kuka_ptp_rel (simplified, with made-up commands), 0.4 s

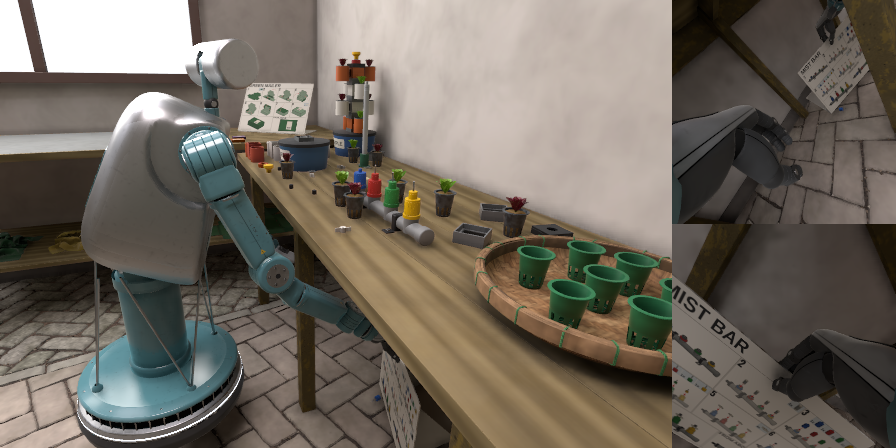R joints 43 6 -9 39 -70 -17 92, 658 -300 299, 28 -9 -96, 90 -31 29, 0, tips 14 40 123, 22 51 125, 5 52 125. L joints 27 44 -53 95 -9 -20 48, 477 194 355, 14 -9 -99, -86 49 -17, 33, tips 15 -23 124, 24 -71 126, 6 -71 126. Torso joints 25. Base. Camera 101 -1128 1078, 36 87 -34, 92 -38 1

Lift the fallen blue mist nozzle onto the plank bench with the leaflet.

R: PTP_REL {A1 1.21, A2 -0.02, A3 -1.14, A4 -3.16, A5 -5.90, A6 0.07, A7 7.13}
L: GRIP(34.0)
